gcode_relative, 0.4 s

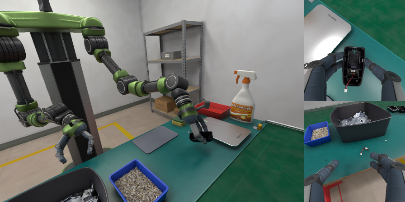R 557 -82 53, 80 -21 -56, -26 -97 0, 74, tips 0 -46 146, 12 45 147, -12 45 147. L 823 338 64, 37 31 -87, 56 -83 -6, 42, tips 0 29 145, 12 -31 147, -12 -30 146. Camera 1085 -80 390, -77 55 -33, 60 79 -9

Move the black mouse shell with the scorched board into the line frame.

T1 G91 G1 X0.0 Y0.0 Z0.0 A0.0 B0.0 C0.0 S74.5
T2 G91 G1 X-13.3 Y-19.5 Z7.4 A15.7 B-2.2 C-14.6 S26.8
